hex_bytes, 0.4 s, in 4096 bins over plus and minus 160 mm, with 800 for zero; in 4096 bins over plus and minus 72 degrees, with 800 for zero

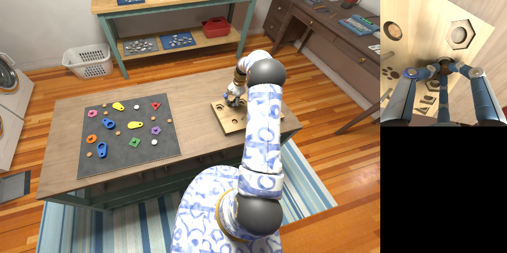R 245 713 617, 0 100 1, -18 -1 98, 19, tips 0 -17 146, 17 10 146, -14 8 146. Base. Camera 774, 0 85 53, 100 0 0

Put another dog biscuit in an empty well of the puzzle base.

8057FA86E7FD80E800F87800800800800800800800800800800800800
